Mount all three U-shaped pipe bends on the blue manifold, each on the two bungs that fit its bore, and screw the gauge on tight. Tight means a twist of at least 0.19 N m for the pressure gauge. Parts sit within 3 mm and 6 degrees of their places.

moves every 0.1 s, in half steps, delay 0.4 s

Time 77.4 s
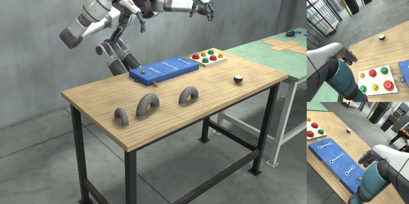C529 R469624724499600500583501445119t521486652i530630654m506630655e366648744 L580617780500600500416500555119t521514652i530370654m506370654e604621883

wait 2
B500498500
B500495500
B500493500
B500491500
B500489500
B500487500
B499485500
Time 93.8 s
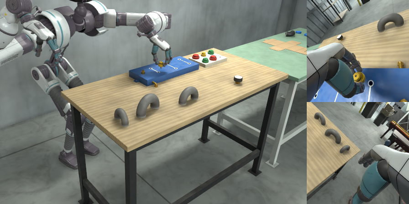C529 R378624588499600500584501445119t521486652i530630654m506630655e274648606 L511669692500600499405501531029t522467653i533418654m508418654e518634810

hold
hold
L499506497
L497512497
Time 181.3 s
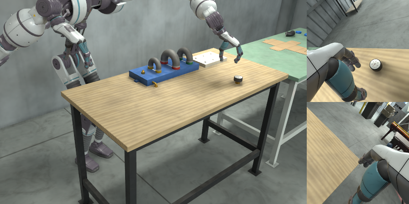C529 R413624579499600500584501445119t521486652i530630654m506630655e300635614 L619662690498600501401498516065t521484653i534399655m509399655e548573793

L516516484497508497500
hold
L503504499
hold
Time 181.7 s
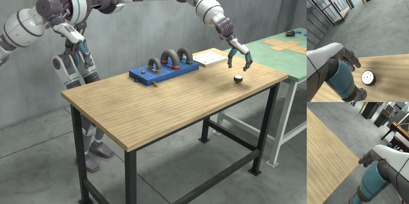C529 R413624579499600500584501445119t521486652i530630654m506630655e300634614 L629668680499600500405499533065t521484653i534399655m509399655e548580783

hold
hold
hold
L499508496
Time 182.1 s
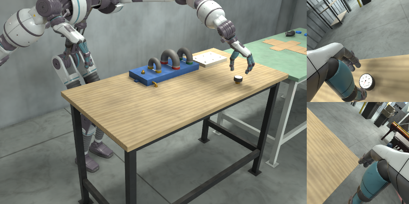C529 R413624579499600500584501445119t521486652i530630654m506630655e300634614 L631670679500600499406500535065t521484653i534399655m509399655e548581783

L498518493
L496534494
L499542497t500498500i500502500m500502500
L500544500t501496500i500501500
L502538501t501491499i500503499m500503499e500512487
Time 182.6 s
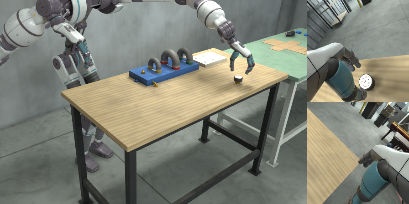C529 R413624579499600500584501445119t521486652i530630654m506630655e300634614 L630672678500600499406500535065t521484653i534399655m509399655e548582782

L500524500500500500500t500497500i500503500m500503500e501508490
L498514499t500496500i500506500m500505500e500504494
Lt500495500i500508500m500508500e501506498
L500502500500500500500t500491500i500510500m500510500
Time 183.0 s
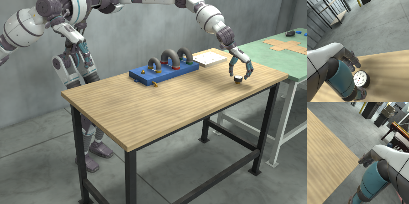C529 R413624579499600500584501445119t521486652i530630654m506630655e300634614 L630681677500600499406500535058t522480653i534401655m509401654e548586780

Lt500501500i500506500m500506500
Lt500493499i499502499m500501499
L500502500t501483497i499505499m500504498
L500500500t502476495i499508498m500507497
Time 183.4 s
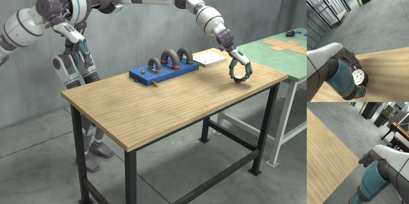C529 R413624579499600500584501445119t521486652i530630654m506630655e300634614 L630682677500600499406500535046t522475653i534409655m509410655e548587779

L502492501t502479495
L500482500t502477495i499513498m499512497
L494464500500502500500t502478495
L485448501500506500500
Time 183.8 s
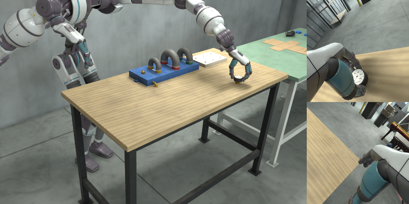C529 R413624579499600500584501445119t521486652i530630654m506630655e300634614 L630682677500600499406500535044t521473653i534409654m509410654e548587779

L464438501500512500500e501460536
L441442502500518500500e500454546
L417452503500524500500e499460556
L404462505499528502500e497468562
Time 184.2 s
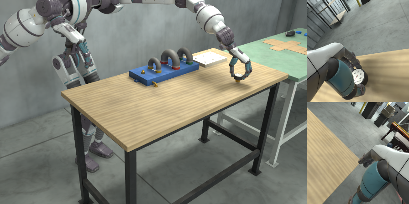C529 R413624579499600500584501445119t521486652i530630654m506630655e300634614 L629676677500600500407500537043t522473653i534410655m509410654e549584782

L395476506501530503500e495476559
L391482505501530503500e495482555
L390488502499532502500e495486549
L392486503499532502500e493486546
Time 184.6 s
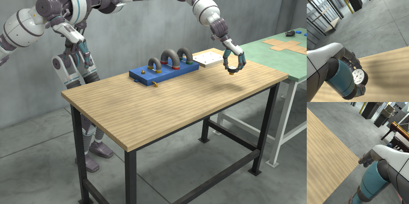C529 R413624579499600500584501445119t521486652i530630654m506630655e300635614 L613666678501600499414501551043t522473653i534410655m509410654e548576793

L391488505501530503500e493488540
L389488504501530504500e493486534
L389490504501532504500e494490532
L391490505499532502500e494490525
